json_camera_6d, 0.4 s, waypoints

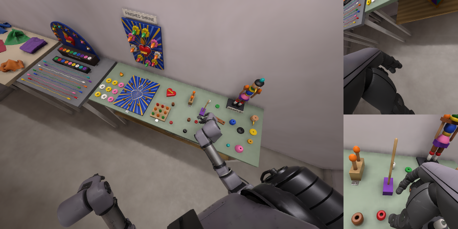R 220 34 808, -28 17 95, 73 -60 32, 25, tips 15 19 124, 23 74 125, 5 43 74, -11 40 66, -27 38 59. L -345 371 558, -8 76 64, 42 61 -67, 96, tips 15 12 123, 26 -105 124, 5 -106 125, -16 -106 122, -40 -102 103. Base. Head -28 66. Camera 887, 0 -41 -91
{"right": {"position": [0.220, 0.034, 0.808], "rotation": [-0.622, -0.782, -0.046, 0.732, -0.601, 0.321], "gripper": 0.025, "thumb": [0.015, 0.019, 0.124], "index": [0.023, 0.074, 0.125], "middle": [0.005, 0.043, 0.074], "ring": [-0.011, 0.040, 0.066], "little": [-0.027, 0.038, 0.059]}, "left": {"position": [-0.345, 0.371, 0.558], "rotation": [0.902, -0.216, 0.374, 0.424, 0.611, -0.668], "gripper": 0.096, "thumb": [0.015, 0.012, 0.123], "index": [0.026, -0.105, 0.124], "middle": [0.005, -0.106, 0.125], "ring": [-0.016, -0.106, 0.122], "little": [-0.040, -0.102, 0.103]}, "base": [0.000, 0.000, 0.000], "head": [-0.487, 1.150]}

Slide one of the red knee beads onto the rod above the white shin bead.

{"right": {"position": [0.201, 0.051, 0.893], "rotation": [-0.618, -0.784, -0.050, 0.734, -0.599, 0.319], "gripper": 0.024, "thumb": [0.015, 0.019, 0.124], "index": [0.023, 0.074, 0.125], "middle": [0.005, 0.043, 0.074], "ring": [-0.011, 0.040, 0.066], "little": [-0.027, 0.038, 0.059]}, "left": {"position": [-0.345, 0.371, 0.558], "rotation": [0.902, -0.217, 0.373, 0.424, 0.611, -0.669], "gripper": 0.096, "thumb": [0.015, 0.012, 0.123], "index": [0.026, -0.105, 0.124], "middle": [0.005, -0.106, 0.125], "ring": [-0.016, -0.106, 0.122], "little": [-0.040, -0.102, 0.103]}, "base": [0.000, 0.000, 0.000], "head": [-0.487, 1.150]}
